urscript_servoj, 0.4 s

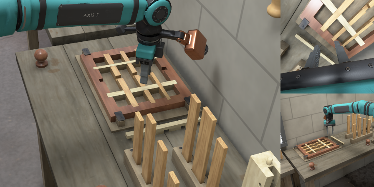R joints 11 28 73 1 78 43, 923 -161 846, 0 0 -100, 81 59 0, 38. Camera 139 -931 1662, 55 55 -63, 74 -67 5
servoj([0.1968, 0.4922, 1.2748, 0.0132, 1.3692, 0.7422])
rq_move(167)

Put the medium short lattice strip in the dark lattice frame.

servoj([0.3027, 0.4854, 1.3490, 0.0125, 1.2972, 0.1039])
